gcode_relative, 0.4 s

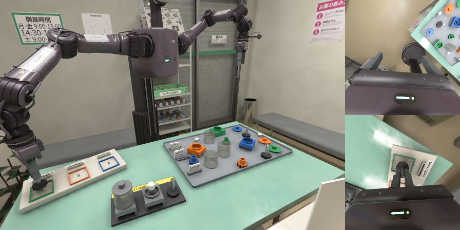R 56 -752 94, 0 0 -100, -100 6 0, 11. L 484 282 376, 0 0 -100, 0 -100 0, 110. Base. Camera 698 -882 452, -51 79 -35, 85 53 -5

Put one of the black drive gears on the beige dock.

T1 G91 G1 X-1.0 Y-1.8 Z-5.9 A0.0 B0.0 C0.0 S6.7
